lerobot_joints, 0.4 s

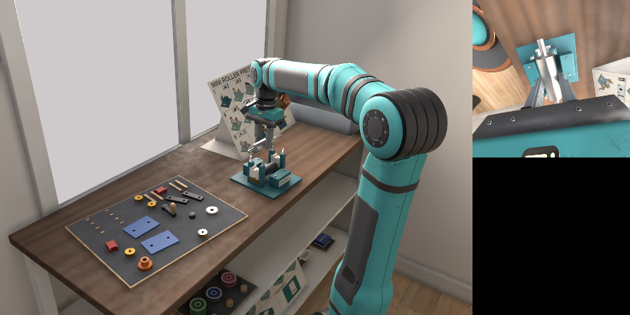R joints 45 -8 110 1 79 63, 421 -353 143, 0 1 -100, 95 -31 0, 29. Camera 32 795 740, 34 -81 -47, -92 -39 2
{"j1.pos": 44.7, "j2.pos": -8.4, "j3.pos": 110.1, "j4.pos": 0.6, "j5.pos": 78.6, "j6.pos": 63.3, "grip.pos": 27}

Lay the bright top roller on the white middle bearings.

{"j1.pos": 46.7, "j2.pos": -8.2, "j3.pos": 110.6, "j4.pos": 0.1, "j5.pos": 77.9, "j6.pos": 61.3, "grip.pos": 0}
